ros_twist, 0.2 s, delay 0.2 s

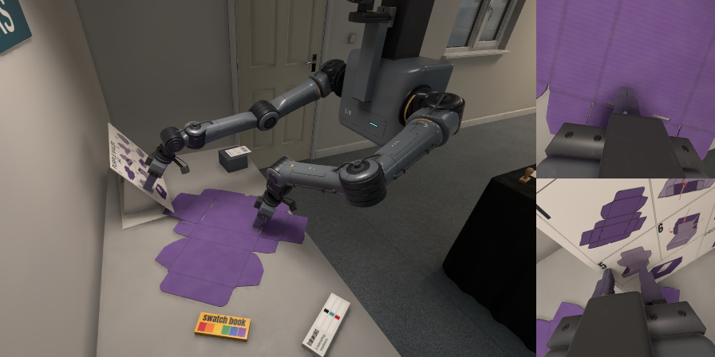R 824 -255 155, 50 -21 -84, -40 -92 -1, 42. L 493 -20 19, 34 -21 -92, -57 -82 -2, 0. Base. Camera 825 726 760, -38 -75 -55, -90 44 2

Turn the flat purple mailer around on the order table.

right_twist: {linear: {x: -0.006, y: 0.003, z: -0.001}, angular: {x: 0.00, y: 0.00, z: 0.00}}
right_gripper: {position: 0.042}
left_twist: {linear: {x: -0.008, y: -0.005, z: 0.000}, angular: {x: 0.00, y: 0.00, z: 0.00}}
left_gripper: {position: 0.005}
cmd_vel: {linear: {x: 0.000, y: 0.000}, angular: {z: 0.00}}
